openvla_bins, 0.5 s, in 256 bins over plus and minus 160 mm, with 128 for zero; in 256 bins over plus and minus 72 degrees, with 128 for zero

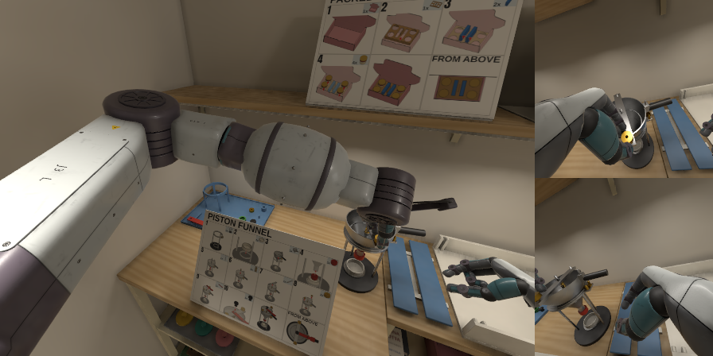R 492 271 554, -68 37 63, 46 -46 76, 10, tips 21 37 153, 23 80 154, 8 54 93. L 298 154 567, 27 84 48, -10 52 -85, 15, tips 21 -33 154, 23 -82 155, 9 -54 92. Base. Camera 696, 0 -85 -52

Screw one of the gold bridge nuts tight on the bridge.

128 128 128 128 128 128 22 128 128 128 128 128 128 128 128 128 128 128 127 128 84 102 27 129 127 127 128 128 128 128 128 128 128 128 128
